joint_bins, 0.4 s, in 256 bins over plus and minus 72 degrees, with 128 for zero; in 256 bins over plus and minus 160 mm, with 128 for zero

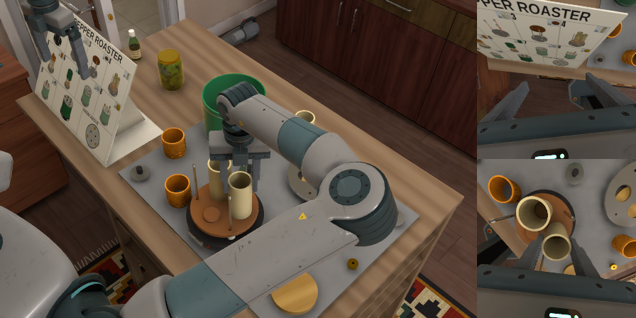R joints 121 38 -113 114 -69 79 34, 532 -179 170, 0 0 -100, 57 -82 0, 56. L joints -28 136 37 101 128 -83 34, 542 359 298, 0 0 -100, 0 -100 0, 128. Torso joints 653. Base. Camera -57 -558 1056, 56 36 -75, 54 -84 -1

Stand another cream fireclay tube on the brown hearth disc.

128 128 128 128 128 128 128 146 128 128 128 128 128 128 128 255 128 128 128 128
